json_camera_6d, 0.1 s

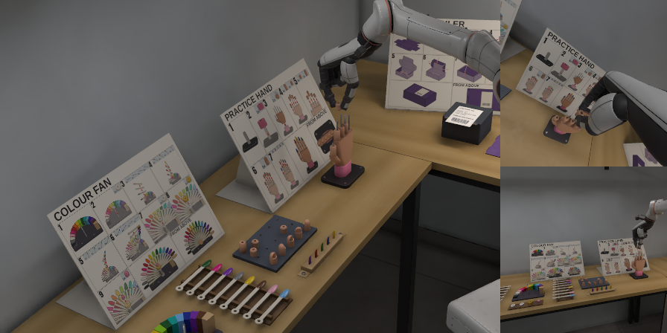R 238 -175 2120, 6 86 51, -80 -26 54, 3, tips 21 48 176, 23 82 178, 10 64 89, -14 60 80, -31 59 73. Base. Camera 1200, -6 -86 -51
{"arm": {"position": [0.238, -0.175, 2.120], "rotation": [-0.601, 0.439, -0.668, -0.797, -0.265, 0.544], "gripper": 0.003, "thumb": [0.021, 0.048, 0.176], "index": [0.023, 0.082, 0.178], "middle": [0.010, 0.064, 0.089], "ring": [-0.014, 0.060, 0.080], "little": [-0.031, 0.059, 0.073]}, "base": [0.000, 0.000, 0.000]}

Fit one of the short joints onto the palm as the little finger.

{"arm": {"position": [0.263, -0.184, 2.155], "rotation": [-0.573, 0.453, -0.683, -0.817, -0.253, 0.517], "gripper": 0.000, "thumb": [0.024, 0.058, 0.174], "index": [0.024, 0.073, 0.175], "middle": [0.010, 0.064, 0.089], "ring": [-0.014, 0.060, 0.079], "little": [-0.030, 0.059, 0.073]}, "base": [0.000, 0.000, 0.000]}
